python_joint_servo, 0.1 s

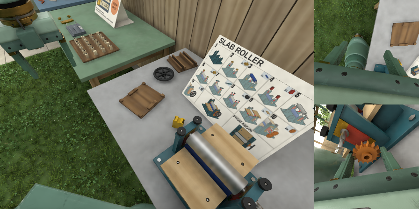R joints -54 22 24 121 -78 75 -88, 191 -249 66, 52 83 -20, 55 -50 -67, 62. L joints 107 72 -79 116 151 -135 -40, 402 357 303, 0 0 -100, 70 -72 0, 86. Torso joints 322. Base. Head 12 52. Camera 145 16 551, 60 13 -79, 21 -98 0
right.servo_j([-0.934, 0.392, 0.420, 2.120, -1.364, 1.305, -1.533])
right.gripper.move(0.062)
left.servo_j([1.861, 1.264, -1.384, 2.017, 2.640, -2.356, -0.707])
left.gripper.move(0.086)
torso.move(0.322)
base.move(0.000, 0.000, 0.000)
head.move(0.208, 0.909)

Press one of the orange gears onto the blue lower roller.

right.servo_j([-0.932, 0.392, 0.419, 2.122, -1.365, 1.303, -1.529])
right.gripper.move(0.053)
